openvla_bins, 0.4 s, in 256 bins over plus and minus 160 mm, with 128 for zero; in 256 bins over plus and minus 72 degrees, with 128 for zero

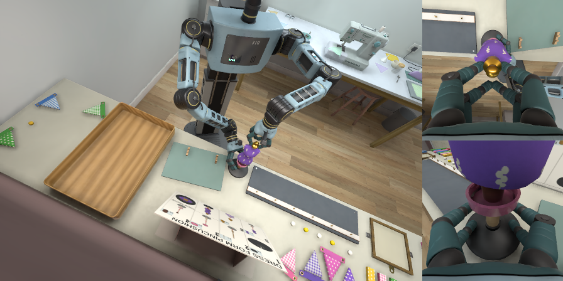R 154 133 1008, 27 95 -12, -92 23 -32, 59, tips 19 -38 131, 19 38 131, -19 38 132, -19 -38 131. L 198 4 825, -16 51 85, -93 -37 4, 22, tips 18 18 131, 19 -20 131, -19 -6 127, -19 6 127. Base. Camera 937, 16 -51 -85

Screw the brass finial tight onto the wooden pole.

128 128 128 128 128 128 135 128 128 128 128 128 128 128 128 127 128 128 128 135 138 124 115 170 198 15 128 128 128 128 128 128 128 128 128 128 128 128 128 128 128
